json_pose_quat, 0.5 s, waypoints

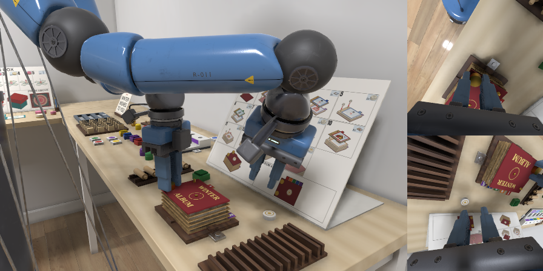R 605 -226 113, -11 49 -86, -88 35 32, 24. L 424 -154 67, 0 0 -100, 52 86 0, 22. Base. Camera 532 -716 317, -6 96 -26, 100 6 -2
{"right": {"position": [0.605, -0.226, 0.113], "rotation": [0.086, -0.513, 0.817, 0.248], "gripper": 0.024}, "left": {"position": [0.424, -0.154, 0.067], "rotation": [0.001, -0.268, -0.964, -0.001], "gripper": 0.022}, "base": [0.000, 0.000, 0.000]}

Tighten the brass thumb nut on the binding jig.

{"left": {"rotation": [0.001, -0.537, -0.844, -0.001], "gripper": 0.013}}
